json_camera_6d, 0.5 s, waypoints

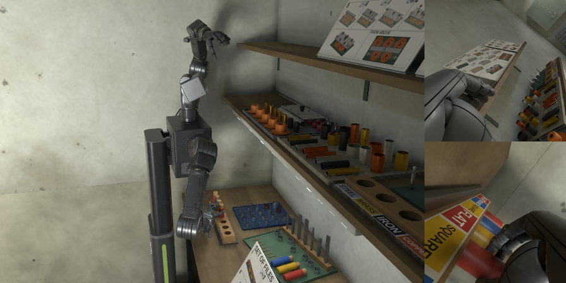R 42 359 1856, 79 -9 60, -61 -24 76, 25, tips 13 20 104, 20 57 106, 5 57 105, -9 36 47, -19 35 43. L 29 -379 1491, 43 89 -16, -36 34 87, 81, tips 13 10 103, 18 -89 104, 3 -90 105, -11 -90 102, -24 -88 86. Base. Camera 1816, -2 -95 -32
{"right": {"position": [0.042, 0.359, 1.856], "rotation": [-0.078, 0.966, 0.244, -0.606, -0.241, 0.758], "gripper": 0.025, "thumb": [0.013, 0.020, 0.104], "index": [0.020, 0.057, 0.106], "middle": [0.005, 0.057, 0.105], "ring": [-0.009, 0.036, 0.047], "little": [-0.019, 0.035, 0.043]}, "left": {"position": [0.029, -0.379, 1.491], "rotation": [-0.825, 0.319, -0.467, -0.361, 0.339, 0.869], "gripper": 0.081, "thumb": [0.013, 0.010, 0.103], "index": [0.018, -0.089, 0.104], "middle": [0.003, -0.090, 0.105], "ring": [-0.011, -0.090, 0.102], "little": [-0.024, -0.088, 0.086]}, "base": [0.000, 0.000, 0.000]}

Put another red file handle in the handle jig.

{"right": {"position": [0.041, 0.363, 1.857], "rotation": [-0.080, 0.967, 0.243, -0.606, -0.240, 0.758], "gripper": 0.011, "thumb": [0.013, 0.025, 0.104], "index": [0.020, 0.054, 0.105], "middle": [0.005, 0.055, 0.104], "ring": [-0.009, 0.035, 0.047], "little": [-0.018, 0.036, 0.043]}, "left": {"position": [0.029, -0.379, 1.491], "rotation": [-0.825, 0.317, -0.467, -0.362, 0.338, 0.869], "gripper": 0.081, "thumb": [0.013, 0.010, 0.103], "index": [0.018, -0.089, 0.104], "middle": [0.003, -0.090, 0.105], "ring": [-0.011, -0.090, 0.102], "little": [-0.024, -0.088, 0.086]}, "base": [0.000, 0.000, 0.000]}
